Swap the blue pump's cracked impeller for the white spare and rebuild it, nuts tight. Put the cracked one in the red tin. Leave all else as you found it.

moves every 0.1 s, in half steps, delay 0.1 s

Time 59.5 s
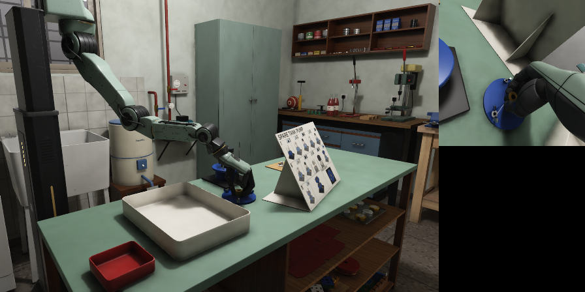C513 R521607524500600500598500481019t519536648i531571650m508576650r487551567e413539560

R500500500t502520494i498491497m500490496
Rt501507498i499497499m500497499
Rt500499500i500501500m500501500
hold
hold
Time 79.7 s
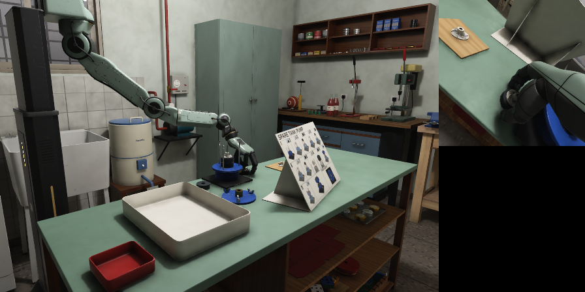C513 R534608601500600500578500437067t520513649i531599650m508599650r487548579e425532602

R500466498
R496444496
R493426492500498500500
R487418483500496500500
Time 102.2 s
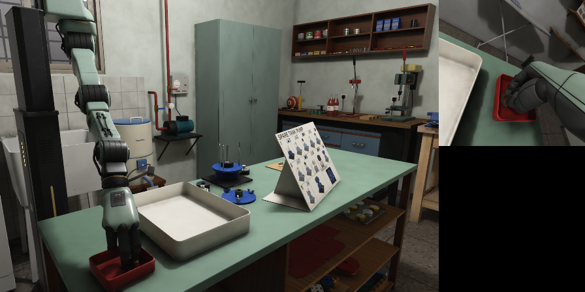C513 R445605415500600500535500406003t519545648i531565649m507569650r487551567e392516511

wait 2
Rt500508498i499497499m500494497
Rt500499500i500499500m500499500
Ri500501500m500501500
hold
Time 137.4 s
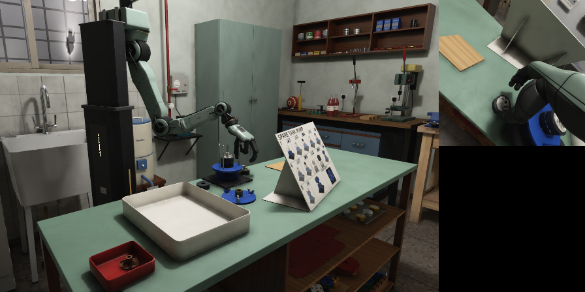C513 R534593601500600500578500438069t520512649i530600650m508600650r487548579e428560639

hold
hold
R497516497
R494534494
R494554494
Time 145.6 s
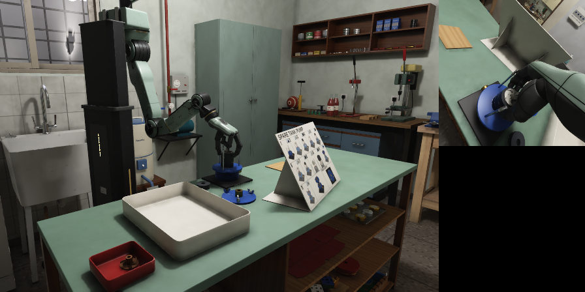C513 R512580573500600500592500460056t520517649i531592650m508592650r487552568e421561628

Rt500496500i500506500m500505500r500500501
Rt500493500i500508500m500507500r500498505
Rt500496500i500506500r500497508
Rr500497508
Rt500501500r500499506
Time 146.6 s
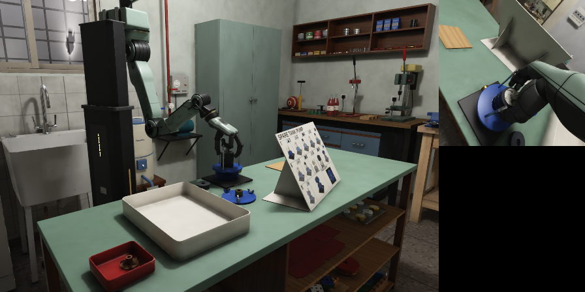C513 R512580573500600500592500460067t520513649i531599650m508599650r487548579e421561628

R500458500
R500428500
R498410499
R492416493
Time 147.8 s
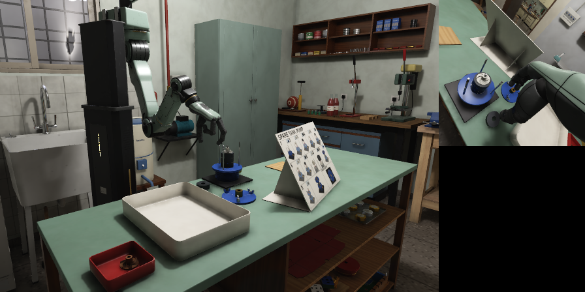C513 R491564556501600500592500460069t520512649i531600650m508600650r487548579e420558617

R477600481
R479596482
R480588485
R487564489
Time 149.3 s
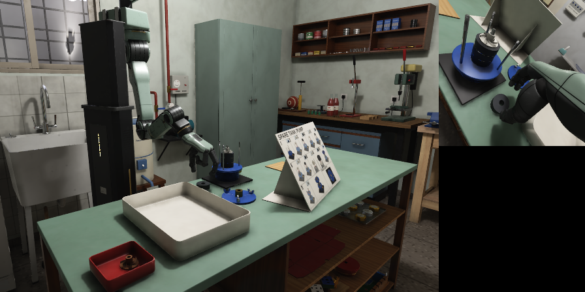C513 R485594550500600500591500460069t520512649i531600650m508600650r487548579e410563626

R500564500
R498552499
R498532499
R499514502
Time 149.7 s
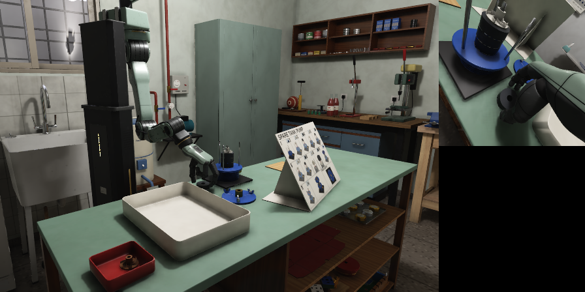C513 R485606550500600500592500460069t520512649i531600650m508600650r487548579e408564628

R499504502
hold
hold
Rt500503500i500496500m500496500
Rt500505500i500495500m500495500
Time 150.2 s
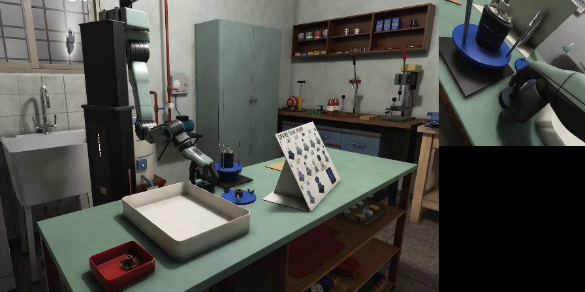C513 R484608550500600500592500460069t520512649i531600650m508600650r487548579e408564629

Ri500495500m500495500
Rt500504500i500495500m500495500
Rt500504500i500495500m500495500
Rt500504500i500495500m500495500
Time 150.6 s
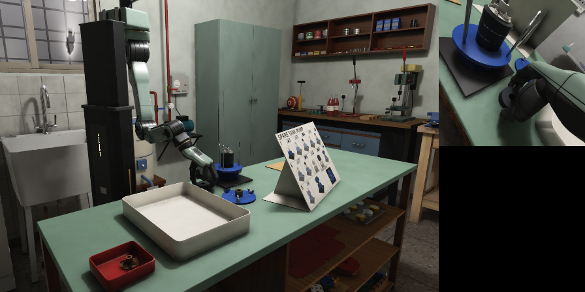C513 R484608550500600500592500460058t520517649i531594650m508594650r487548579e408564629

Rt500499500i500495500m500498500
Rt500504499i500499499m500498499
Rt500513498i499496499m500495498r500500497
Rt501520497i499493499m500492498r500500496
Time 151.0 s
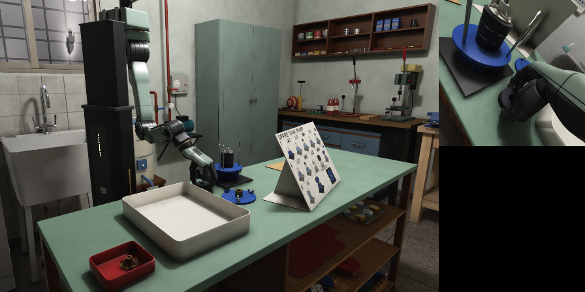C513 R484608550500600500592500460054t520518649i531591650m508591650r487548579e408564629

Rt501519497i499491499
Rt501520497i499490499m500490498r500500497
Rt501519497r500500497
Rr500500497
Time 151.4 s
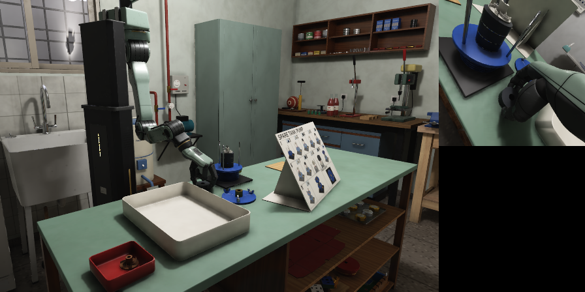C513 R484608550500600500592500460051t520520648i531590650m508591650r487548575e408564629

Rr500501497
R500492500r500501497
R500476500
R504452501r500501497
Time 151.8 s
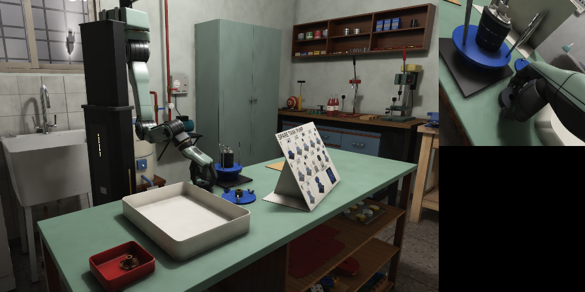C513 R484607550500600500592500460051t520520648i531590650m508590650r487549571e408564629

R505426504
R509410510
R516406514r499502499
R519406517
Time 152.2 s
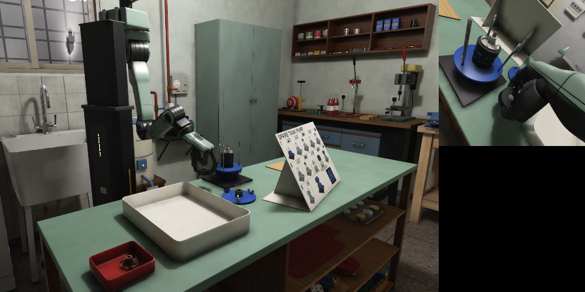C513 R486590551501600499591499460051t520520648i531590650m508590650r487550568e410563626

R521406520
R523406519
R526408522
R534418531
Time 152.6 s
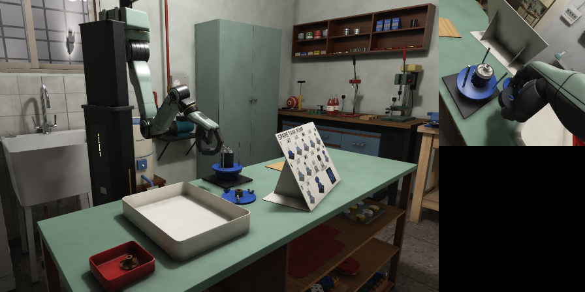C513 R490571555501600499591499460051t520520648i531590650m508590650r486552567e416560621

R547434541502500501500
R560456552
R567480559
R560502554
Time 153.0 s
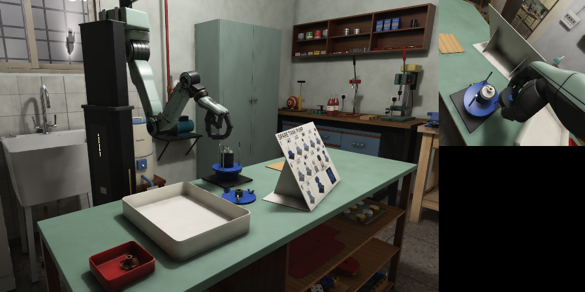C513 R501557564500600500591500459051t520520648i531590650m508590650r486552567e426557618

R545518541
R528536524
R511554510
R501554503
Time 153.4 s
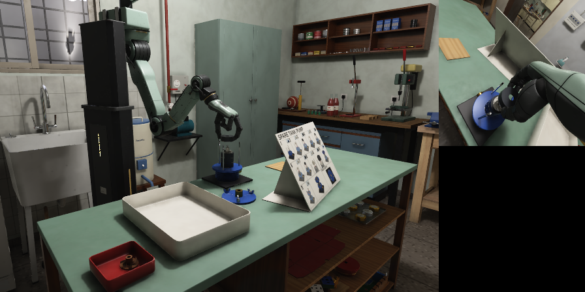C513 R511562574500600500591500459051t520520648i531590650m508590650r486552567e429557622

R498540499
R498524499
hold
hold
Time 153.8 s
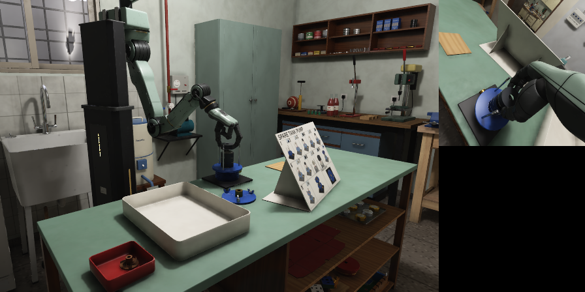C513 R511570574500600500591500459051t520520648i531590650m508590650r486552567e425559625

hold
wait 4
R500510500
R501520498
R501520498
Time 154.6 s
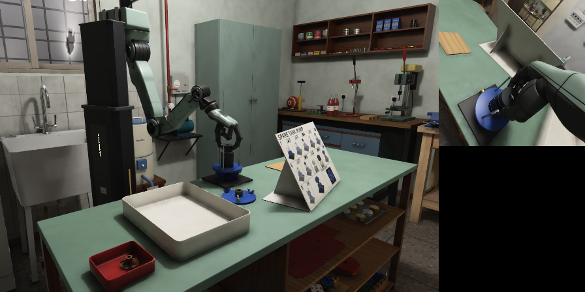C513 R511572574500600500591500460051t520520648i531590650m508590650r486552567e424559626

R500514500
R500508500
hold
hold
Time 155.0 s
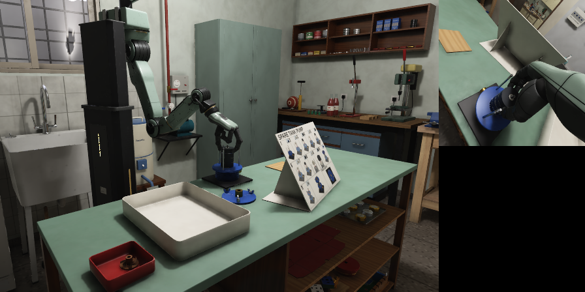C513 R511574573500600500591500460051t520520648i531590650m508590650r486552567e423560627

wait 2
Rt501510499i499495499m500495499
Rt500501500i500499500m500499500
Rt500499500i500501500m500501500
hold
Rt500500499i500501500m500501500
Rt500499500i500501500m500501500
Rt500496500i500506500m500506500r500500501
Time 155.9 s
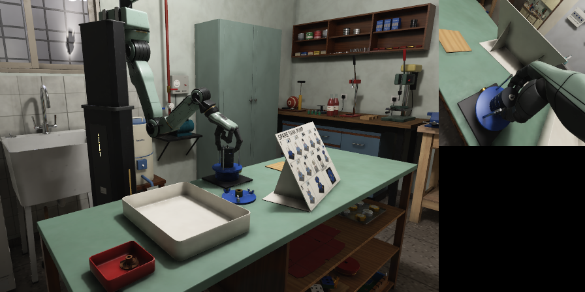C513 R511574573500600500591500459056t520517648i531592650m508592650r486552567e423560627

Rt500493501i500508500m500508500r500498505
Rt500496500i500506500m500506500r500499506
Rt500499500m500502500r500499506
Rr501499506
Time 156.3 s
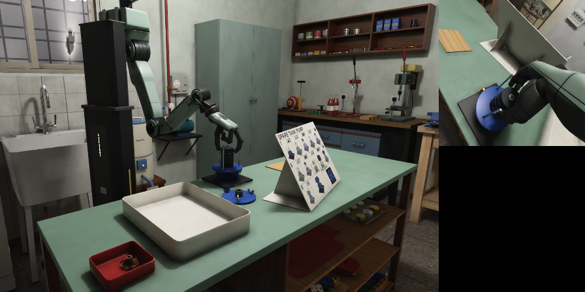C513 R511574573500600500591500459068t520512649i531599650m508600650r486551573e423560627

Rr501498505
Rr500498504
Rr500499502
hold
hold
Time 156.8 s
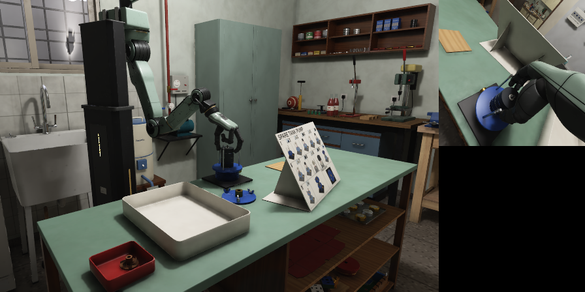C513 R512574573500600500591500459068t520513649i531599650m508600650r486548579e423560627

R500484500t500499500i500501500m500501500
R500464500
R501438498
R501426490
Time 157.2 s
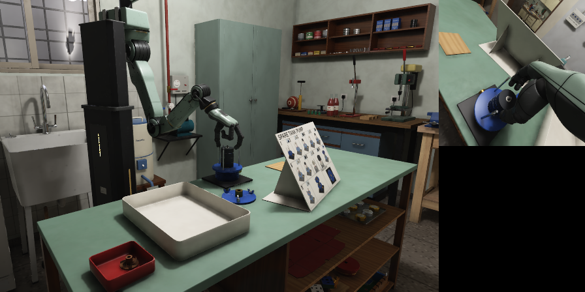C513 R512570573500600500591500459069t520512649i531600650m508600650r487548579e425559626

R507436468500498500500
R511460444502496501500
R516488423502492501500
R518514411500490500500
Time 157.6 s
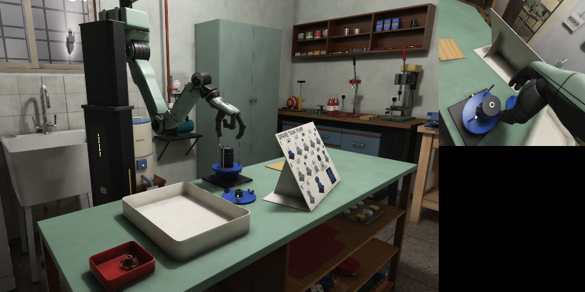C513 R513557567500600500592500461069t520512649i531600650m508600650r487548579e432554617

R516542417498490499500
R513560424498488499500
R513570431498488499500
R512574434499490497500
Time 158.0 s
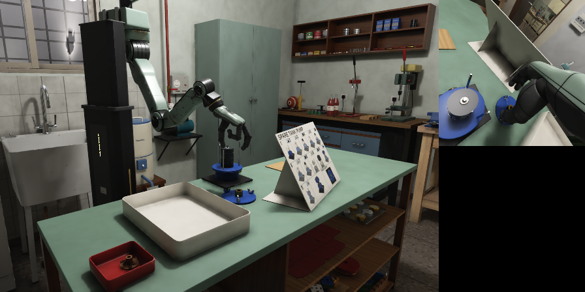C513 R517567546499600501596501470070t520512649i531600650m508600650r487548579e435549607

R512574434499490497500
R512574434498490499500
R513568439496492499500
R509560448497494497500
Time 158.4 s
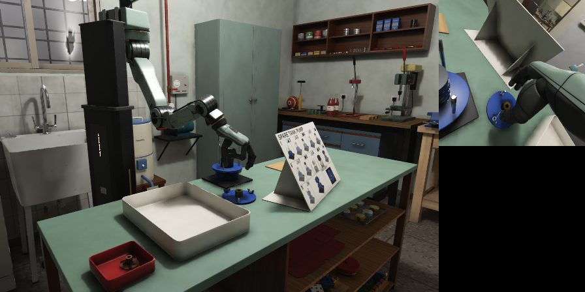C513 R520583531499600501598501478070t520512649i531600650m508600650r487548579e436543599

R506542464499496497500
R503526478
R501512490
R501504498
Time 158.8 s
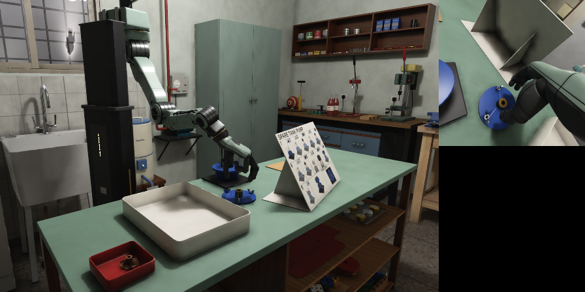C513 R521591524500600501598501481070t520512649i531600650m508600650r487548579e438538592

R499500502498500499500
hold
hold
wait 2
R500508500t500504500i500497500m500496500
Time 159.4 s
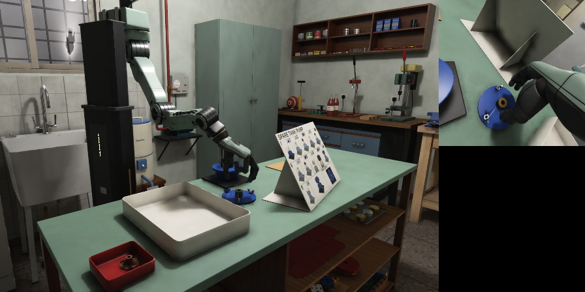C513 R521592524500600500598500481070t520512649i531600650m508600650r487548579e438538593

R501518498t500508500i500493500m500493500
R501522498t500510500i500490500m500490500
R501524498t500511500i500489500m500490500
R500524500t500510500i500495500m500495500
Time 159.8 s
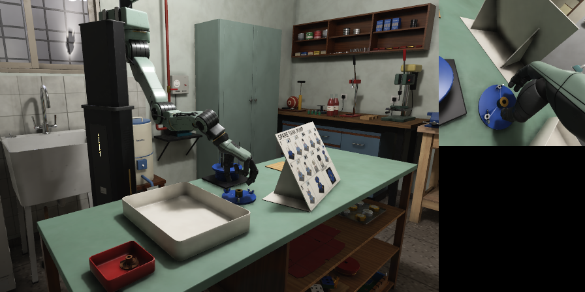C513 R521595524500600500598500481055t520519649i531593650m508593650r487548579e438538592

R500524500t500502500i500495500m500495500
R500524500t500502500i500496500m500496500
R500524500i499498500m500498500
R498524499t500508499i499496499m500496499r500500498
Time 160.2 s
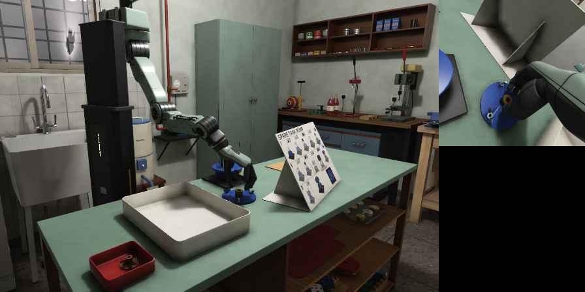C513 R521600524500600500598500481041t520526649i531586650m508586650r487548579e438537592

R498524499t500501500i500499500m500499500r500500501
R499522502t500503499i500497499m500497499r500500501
R500518500t500498500i500501500m500501500
R500510500
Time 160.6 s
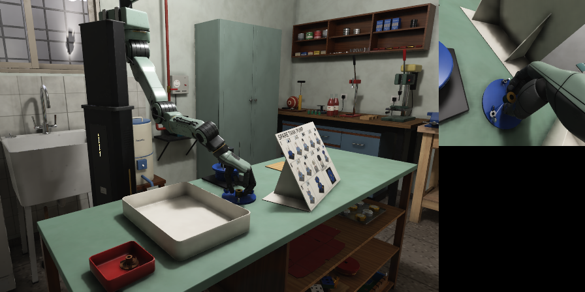C513 R521605523500600500598500481034t520530648i531583650m508583650r487548579e439537592

hold
Rt499499501
hold
Rt499499501
Rt499498500
Rt500503500i500498500m500497500
Rt500505500i500497501m500496501
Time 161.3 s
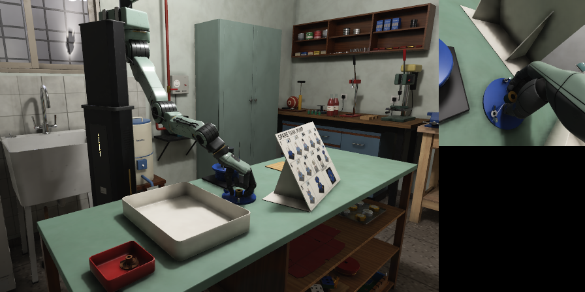C513 R521607523500600500598500481035t520530649i530583650m508584649r487548580e439536591

Ri500496500m500496500
Rt500506500i500495500m500495500
Rt500505500i500494500m500495500
Rt500505500m500499500
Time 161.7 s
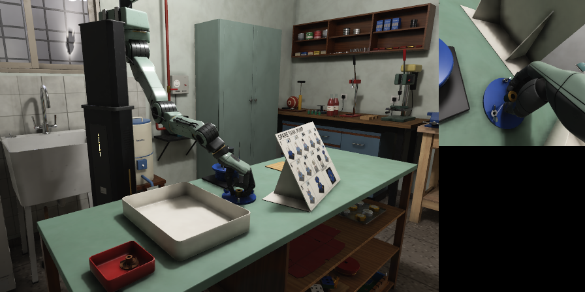C513 R521607523500600500598500481026t520533649i530579650m508579650r487548580e439536591

Rt500501500i500495500m500501500
Rt500507498i500497499m500496498
Rt501517495i499493498m499490497r500500497
Rt502527491i498489496m499486495r500500496
Rt503529489i498487495m499485494
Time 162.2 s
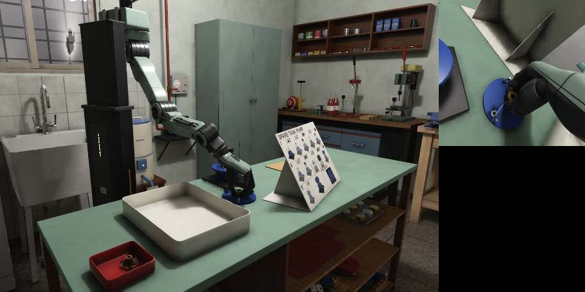C513 R521607523500600500598500481021t520536649i531575650m508577650r487548579e439536591

Rr500500497
Rt503528490r500500497
Rr500500497
Rr500501497
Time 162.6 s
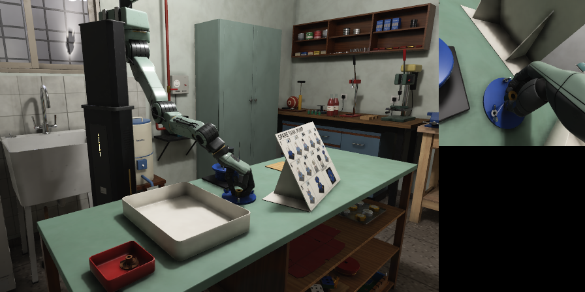C513 R521607523500600500598500481019t520537648i531574649m508576650r487548574e439537591

R502492501r500501497
R502474501
R501446503r500501497
R497416509
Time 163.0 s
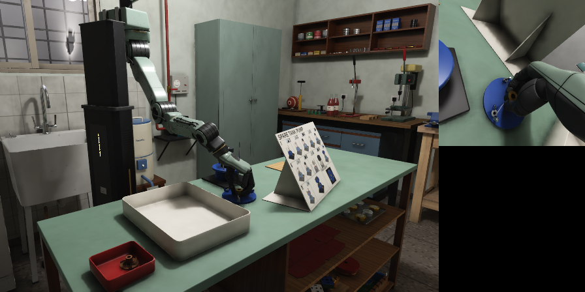C513 R521605524500600500598500481018t520537648i531574649m507576650r487549571e438537592

R494398519500504500500
R495396528500508500500r500502499
R495398534500510500500
R494398536502510501500
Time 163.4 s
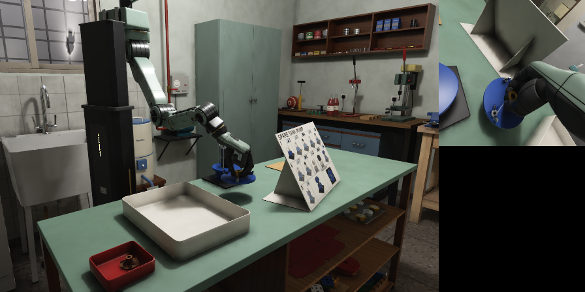C513 R520585527501600500597499477018t520537648i531574649m507576650r487551568e437541596

R493400538501512503500
R493402540501512503500
R490416554502512501500
R485438573502514501500
